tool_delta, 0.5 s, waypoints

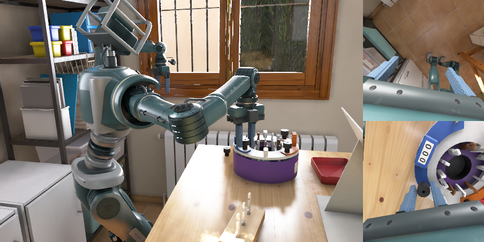R 195 344 953, 0 100 -1, 92 1 40, 32. L -111 278 1649, 0 100 0, 48 0 -88, 110. Base. Camera 465, -1 27 96, 100 3 0

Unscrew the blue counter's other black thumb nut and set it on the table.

R500500500500499625500 B500500500
